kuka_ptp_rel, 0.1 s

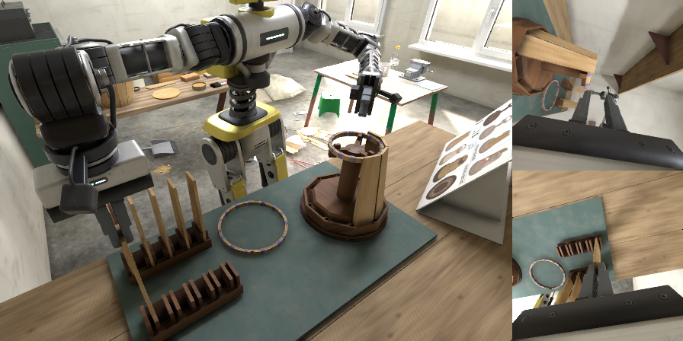R joints 121 81 -108 65 -91 103 -5, 375 -614 259, 1 0 -100, -21 -98 0, 5. L joints 42 61 -67 127 9 5 -39, 393 37 234, 40 -92 0, 0 0 100, 26. Torso joints 469. Base. Camera 702 -682 568, -57 57 -59, 72 70 -1

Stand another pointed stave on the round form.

R: PTP_REL {A1 -0.30, A2 -0.39, A3 0.84, A4 3.39, A5 1.04, A6 0.64, A7 1.69}
R: GRIP(0.0)
